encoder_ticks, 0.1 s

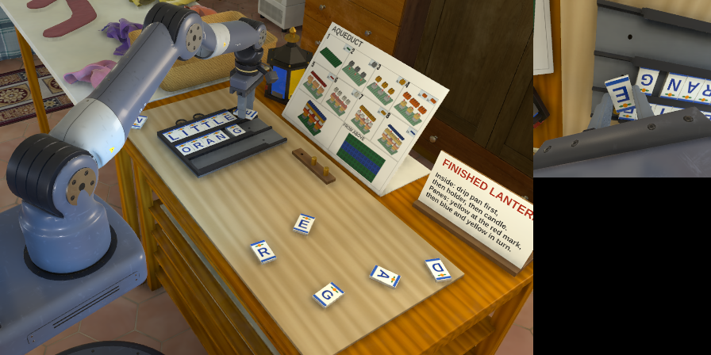R joints -18 75 31 0 74 88, 684 207 69, -1 -1 -100, -93 -36 1, 34. Torso joints 539. Base. Camera -189 -713 878, 56 53 -64, 72 -69 6
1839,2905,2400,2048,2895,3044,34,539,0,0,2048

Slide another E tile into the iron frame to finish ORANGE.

1856,2924,2384,2045,2890,3238,0,539,0,0,2048
